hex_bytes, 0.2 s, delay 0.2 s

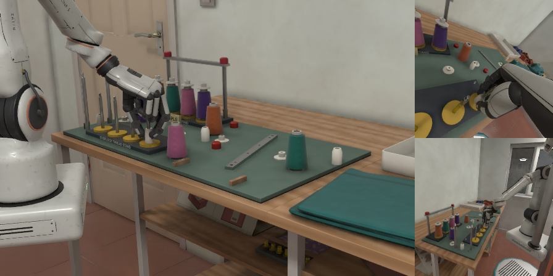R -174 398 1462, 4 100 5, 100 -4 -8, 13, tips 21 48 177, 35 84 179, 9 80 178, -15 61 79, -31 60 72. Base. Camera 466, -1 28 96, 100 3 0

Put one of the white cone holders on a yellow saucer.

80280B80F800800800E937DA76682682588F828800824804800800800800800800800800800
